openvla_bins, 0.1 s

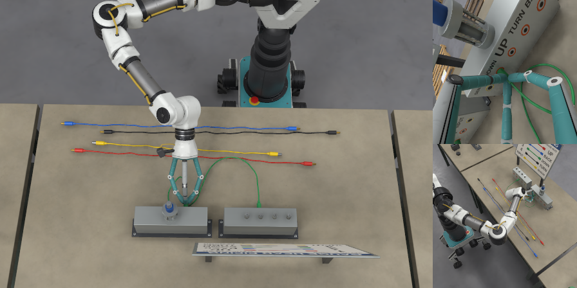R -96 178 1733, -1 97 26, -2 -26 97, 4, tips 0 -2 196, 6 10 198, -7 10 199. Base. Camera 1703, 2 -43 -90

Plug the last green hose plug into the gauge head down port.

128 127 129 128 128 128 11 128 128 128 128 128 128 128 128 128 128 128 128
